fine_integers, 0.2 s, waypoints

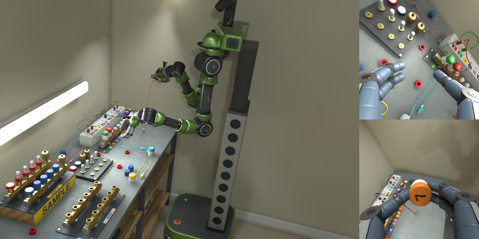R 405 -2 436, 35 -74 -57, -92 -38 -7, 27, tips 0 -22 144, 12 23 146, -12 23 146. L 499 354 203, 57 0 -82, 53 -76 37, 50, tips 0 34 146, 12 -33 146, -12 -33 147. Base. Camera -162 2007 1119, 18 -89 -41, -96 -24 10
40547,-170,43623,19954,-13947,11027,2749,0,-2190,14353,1151,2259,14598,-1152,2278,14563,49900,35363,20255,26427,9759,8337,4985,0,3411,14553,1152,-3267,14640,-1152,-3300,14691,0,0,0

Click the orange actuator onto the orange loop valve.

40540,-164,43644,19953,-13948,11031,1254,0,1226,12592,1151,-1025,13011,-1152,-905,13162,49907,35363,20258,26438,9757,8342,4982,0,3384,14547,1151,-3247,14632,-1151,-3309,14685,0,2,2
